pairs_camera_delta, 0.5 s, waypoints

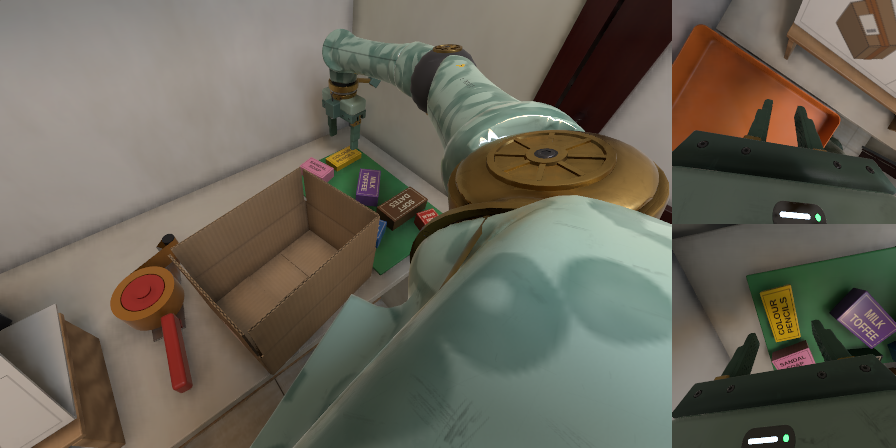R 20 -231 788, 2 64 77, 65 57 -50, 74. L -520 454 95, -36 40 85, 54 -65 53, 32. Base. Head -57 50. Camera 547, 0 -64 -77

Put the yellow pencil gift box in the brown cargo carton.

R: position x=-3 y=+40 z=+53 rotation rx=+0.5 ry=-0.3 rz=-0.5 | L: position x=+0 y=+0 z=+0 | base forward=+0 left=+0 turn_left=+0.0 | head pan=+0.1 tilt=+0.0
